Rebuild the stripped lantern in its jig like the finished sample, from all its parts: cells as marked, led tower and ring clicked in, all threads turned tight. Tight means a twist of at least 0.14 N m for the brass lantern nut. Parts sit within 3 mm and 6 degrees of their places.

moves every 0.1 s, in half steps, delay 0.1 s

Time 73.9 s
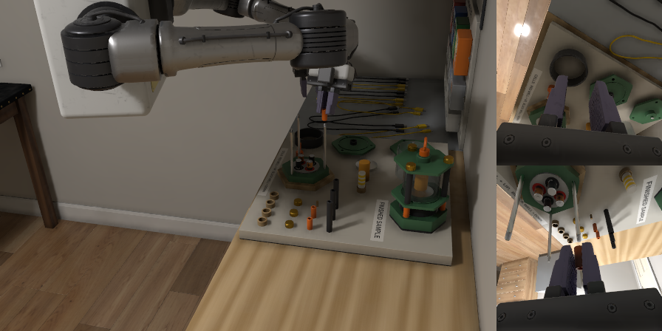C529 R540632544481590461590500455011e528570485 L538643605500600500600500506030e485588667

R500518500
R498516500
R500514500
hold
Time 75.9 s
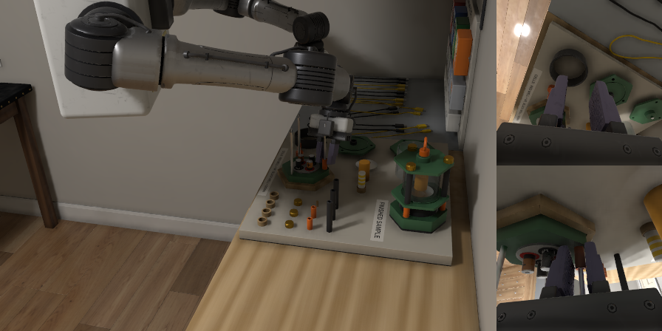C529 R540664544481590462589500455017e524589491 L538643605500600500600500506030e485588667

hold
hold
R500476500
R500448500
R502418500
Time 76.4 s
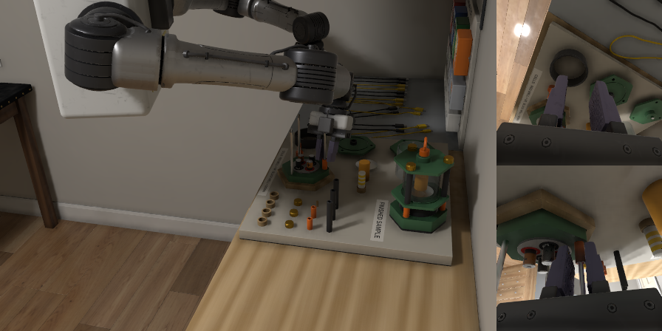C529 R540660544481590462589500455017e525588490 L538643605500600500600500506030e485588667

R502400500e515436485
R500390502
R498394496498496500509
R492422477498478500500
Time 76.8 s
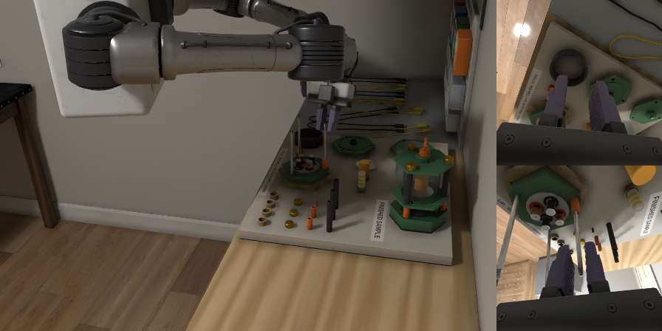C529 R540639544481591462590500456017e528576486 L538643605500600500600500506030e485588667

R486458454500456500500
R483500430500432500500e508472440
R478530413498416500500e507480430
R475550409496410502500
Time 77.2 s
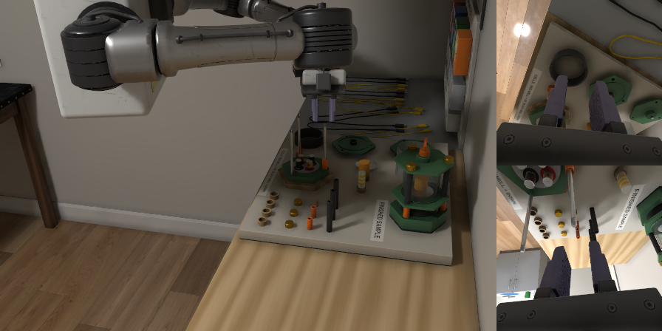C529 R537633533498590458600499492026e529567477 L538643605500600500600500506030e485588667

R476558413498412502500
R476566417498414502500
R476568419498416500500e493504431 Le500498500
R477572425498422500500e490508437 Le500498500
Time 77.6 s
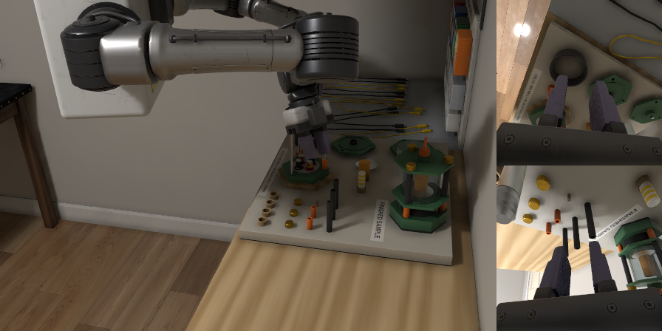C529 R532646514524590463584500554026e529567461 L538643605500600500600500506030e485588667

R480572434500430500500
R484564456500454500500e489538453
R492550479500476500500e489548465
R498528496e494534483
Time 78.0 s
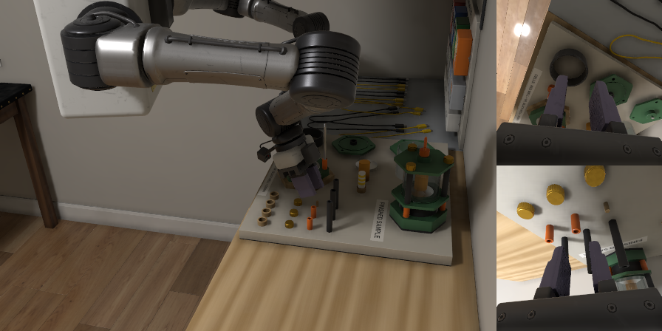C529 R528660503537590476554500584026e527571449 L538643605500600500600500506030e485588667

Re496516496
R502500500
hold
R500504500
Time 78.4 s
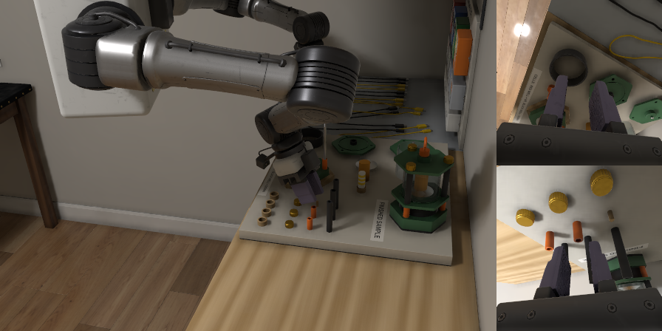C529 R528662502538590477552500585026e526576447 L538643605500600500600500506030e485588667

R500518500
R500532500
R500540500e494538499
R500538500e489550493
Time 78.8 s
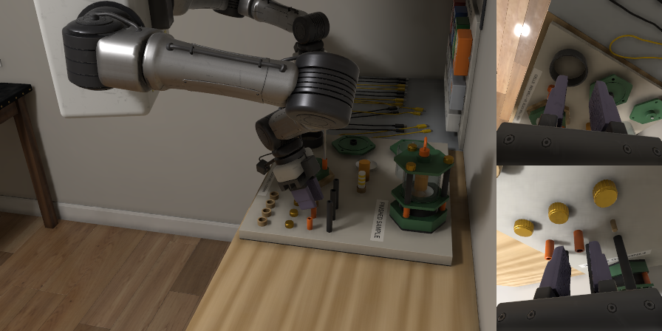C529 R528667502538590477552500585026e526579447 L538643605500600500600500506030e485588667

R500522500e491534491
Re496512498
hold
R500500500500500500481
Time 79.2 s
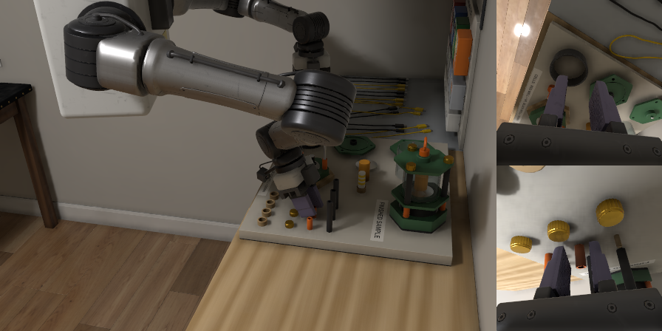C529 R528671502538590477552500585026e524585446 L538643605500600500600500506030e485588667

hold
hold
hold
hold
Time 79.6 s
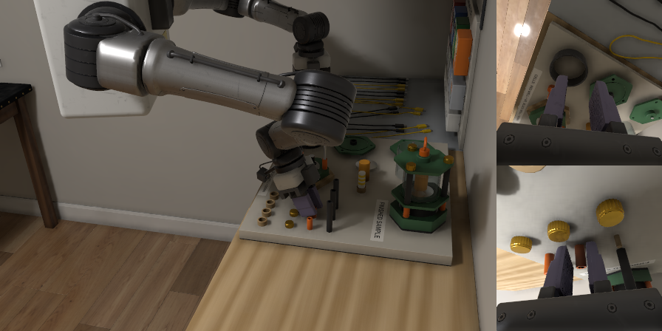C529 R528671502538590477552500585016e524585446 L538643605500600500600500506030e485588667

hold
hold
hold
R500478498
R500454500
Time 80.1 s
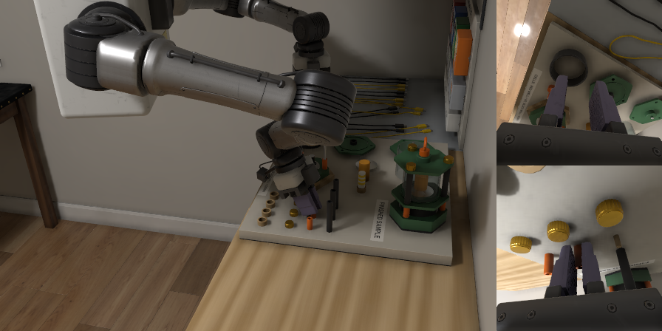C529 R528671502538590477552500585011e524585446 L538643605500600500600500506030e485588667

R499428506
R499414514500504500500
R499410532500508500500
R497416550498512500500
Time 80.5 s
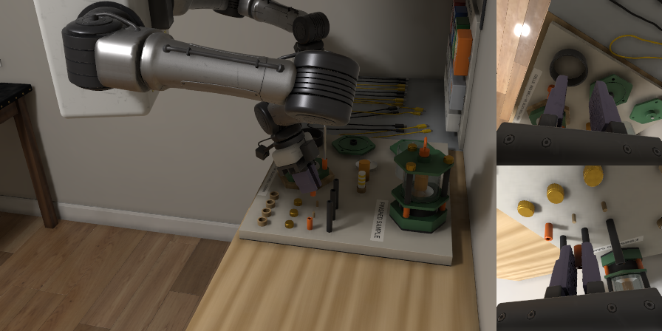C529 R528655504537590476554500584011e525577444 L538643605500600500600500506030e485588667

R495424568498516500500
R495432576500518500500
R494440580500520500500
R494446584500520500500
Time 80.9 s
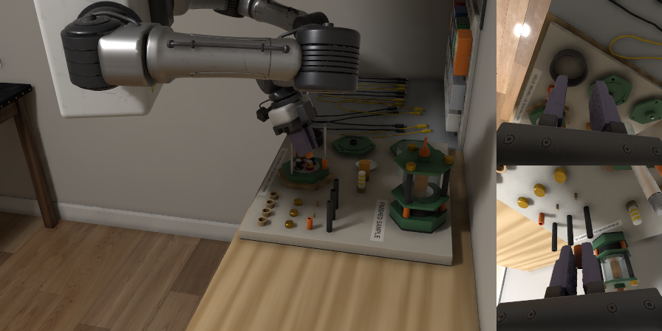C529 R527639519534590472563500577011e528569455 L538643605500600500600500506030e485588667

R493452590500522500500
R493456592500522500500e501480595
R491460594500522500500e494458600
R493466594502522500500e488464599
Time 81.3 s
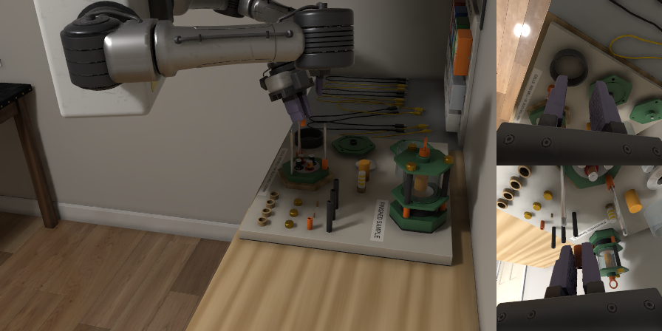C529 R525629538529589466575501566011e530566474 L538643605500600500600500506030e485588667

R493476594502522500500e485490591
R494488586500520500500e482508583
R494508558500514498500e484510561
R495524526e491518529 Le502504500
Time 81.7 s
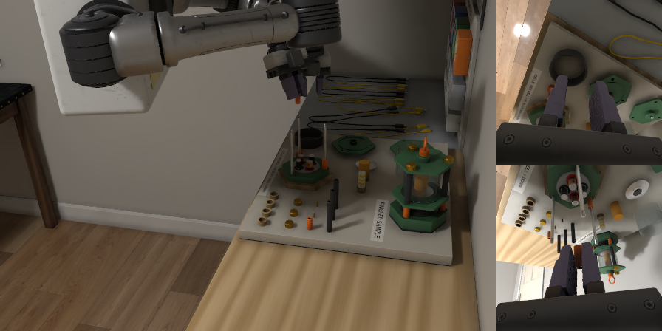C529 R524625557523590462584501554011e527562494 L538643605500600500600500506030e485587667

R500516504
R502508500500500500500
hold
hold
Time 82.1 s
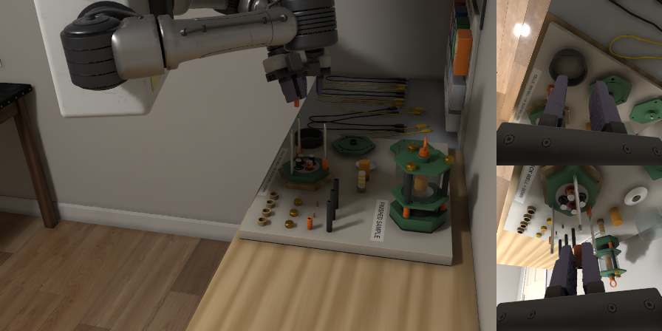C529 R524628558523589462585500552011e525565498 L538643605500600500600500506030e485588667

hold
R502498500
hold
hold
hold
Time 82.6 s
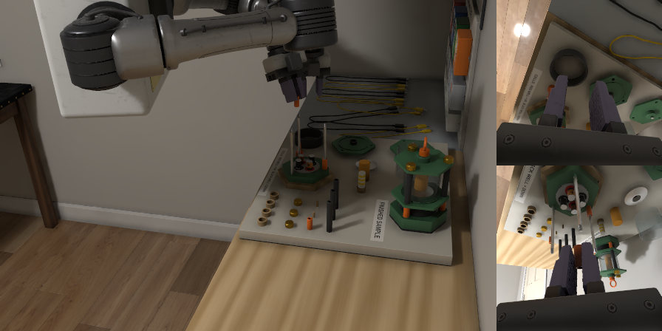C529 R524628558523589462585500552011e525565498 L538643605500600500600500506030e485588667

R504514500
R506526503502500500500
R506528503
R504522502
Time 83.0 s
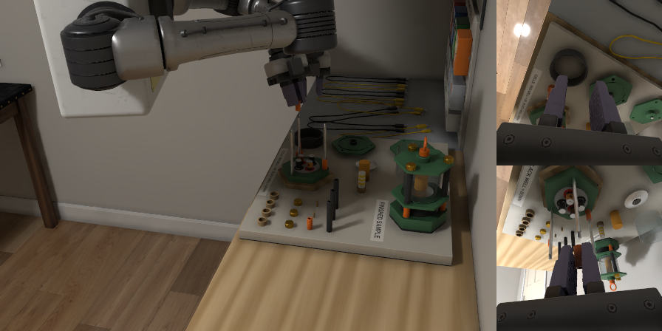C529 R524631559523590462585500552011e525566498 L538643605500600500600500506030e485588667

R502518502
R500516500
R500516500
R500514500
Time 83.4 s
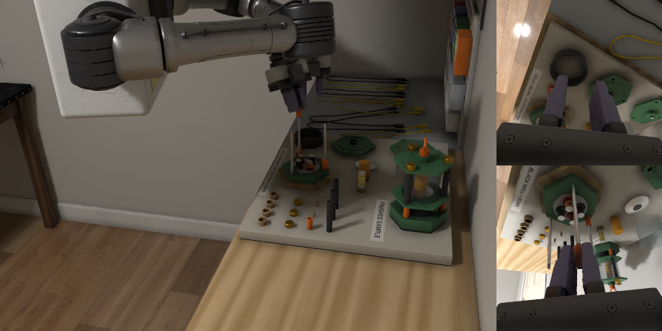C529 R525635559523590463585500553011e525569499 L538643605500600500600500506030e485588667

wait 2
R500500500
hold
R500504500
R500524500
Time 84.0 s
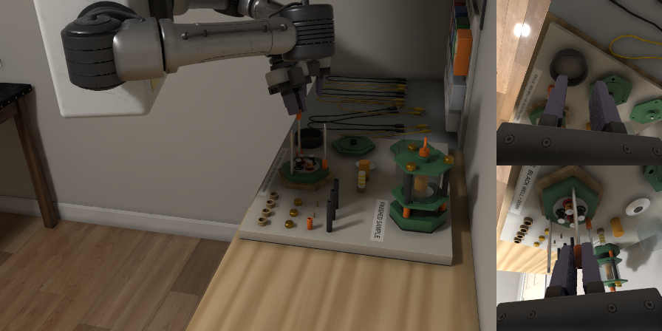C529 R525636559523590463585500552011e525570499 L538643605500600500600500506030e485588667

R500548500
R500570500
R500580500
R498582500e489546513
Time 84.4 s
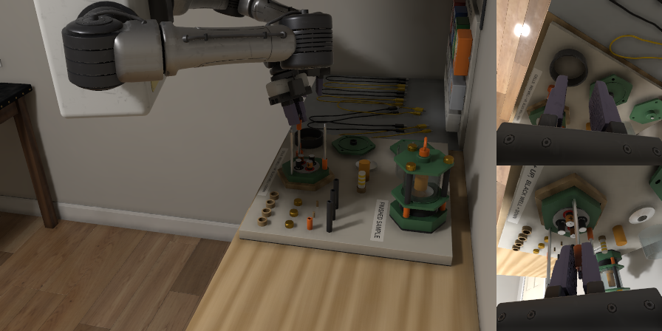C529 R525645559523590462585500552011e524576500 L538643605500600500600500506030e485588667

R500576500500500500500
R500560500e488550503
R500540500500500500510e490548495
R500520500500500500507e495528493
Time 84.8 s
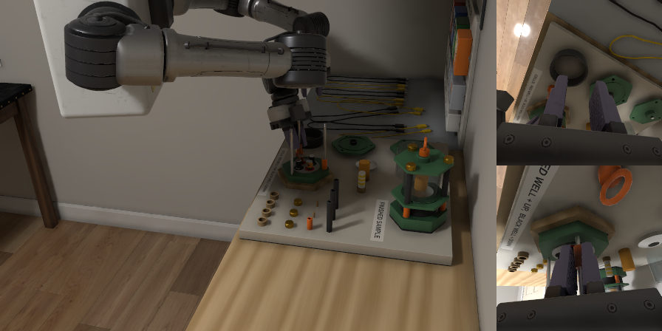C529 R525661559523590462585500552011e522586502 L538643605500600500600500506030e485588667

hold
hold
hold
hold
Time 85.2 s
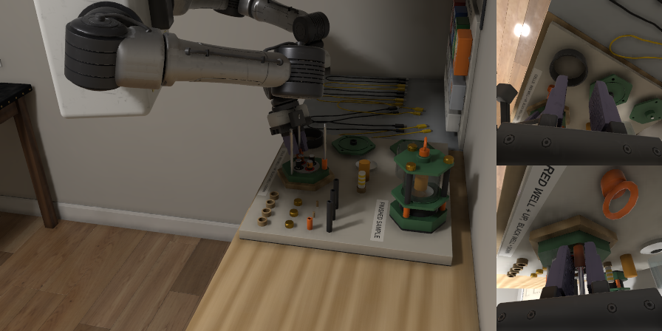C529 R525664559523590462585500552020e521590502 L538643605500600500600500506030e485588667

hold
hold
R500476500
R500448500
R500418500
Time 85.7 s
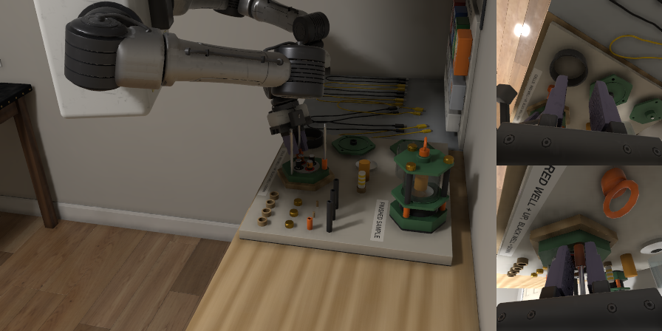C529 R525662559523590462585500552018e521589501 L538643605500600500600500506030e485588667

R500402500
R500392500
R500394496500500500508
R501414472500494500500e515444465
